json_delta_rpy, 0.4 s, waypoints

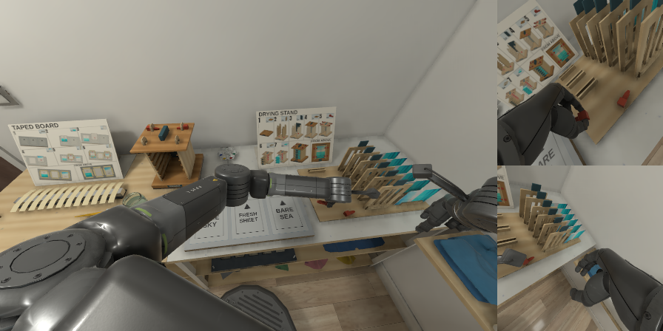R 417 -311 265, 0 0 -100, 83 -56 0, 34, tips 14 22 125, 23 71 125, 6 71 126, -10 40 66, -21 39 60. L 528 -127 84, -2 -17 -98, -98 -17 5, 6, tips 15 -30 124, 16 -58 125, 6 -44 66, -10 -40 58, -21 -40 53. Base. Head 23 46. Camera 67 28 670, 64 27 -72, 39 -92 0

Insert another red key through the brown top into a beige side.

{"right": {"position": {"x": -0.4, "y": -0.1, "z": 0.0}, "rotation": {"roll": -0.1, "pitch": 0.0, "yaw": 0.0}, "grip": 0.36, "thumb": {"thumb_x": 0.1, "thumb_y": -0.1, "thumb_z": 0.0}, "index": {"index_x": -0.1, "index_y": -0.2, "index_z": 0.0}, "middle": {"middle_x": -0.5, "middle_y": 0.5, "middle_z": 0.0}, "ring": {"ring_x": -0.1, "ring_y": 0.1, "ring_z": -0.3}, "little": {"little_x": 0.2, "little_y": 0.4, "little_z": -0.1}}, "left": {"position": {"x": -37.6, "y": 46.8, "z": 79.9}, "rotation": {"roll": -4.2, "pitch": 8.8, "yaw": 9.7}, "grip": 0.00, "thumb": {"thumb_x": 1.1, "thumb_y": -14.4, "thumb_z": -4.7}, "index": {"index_x": 2.2, "index_y": 13.9, "index_z": -5.1}, "middle": {"middle_x": 0.0, "middle_y": -0.5, "middle_z": -2.7}, "ring": {"ring_x": 0.0, "ring_y": -1.0, "ring_z": -1.4}, "little": {"little_x": 0.2, "little_y": -0.5, "little_z": -1.0}}, "base": {"forward": 0.0, "left": -0.1, "turn_left": 0.0}}
